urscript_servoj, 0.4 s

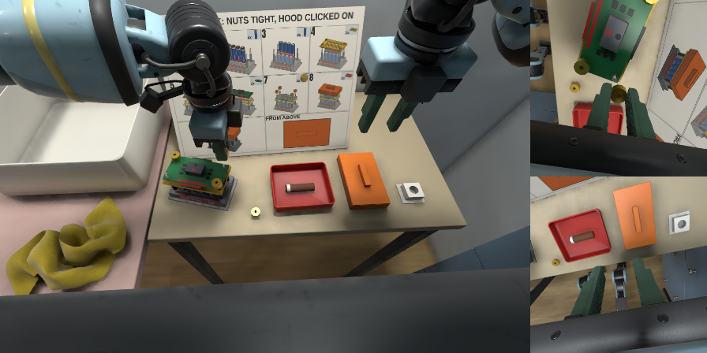R joints 119 45 -76 115 -82 103 70, 447 -193 1021, 1 1 -100, 0 -100 -1, 35. L joints 124 22 -100 100 -85 82 161, 484 63 926, 1 0 -100, 100 -10 1, 19. Torso joints 407. Base. Head -3 58. Camera 183 -4 1298, 53 -3 -84, -5 -100 0
servoj([2.0694, 0.7833, -1.3266, 2.0000, -1.4390, 1.7961, 1.2298]) # right
rq_move(173) # right
servoj([2.1682, 0.3914, -1.7474, 1.7403, -1.4806, 1.4246, 2.8069]) # left
rq_move(212) # left
set_torso([0.407])
set_base([0.000, 0.000, 0.0000])
set_head([-0.0505, 1.0062])

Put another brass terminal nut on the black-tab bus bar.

servoj([2.1566, 0.4012, -1.7567, 1.7618, -1.4980, 1.4116, 2.8160]) # left
rq_move(230) # left
set_head([-0.0500, 1.0045])
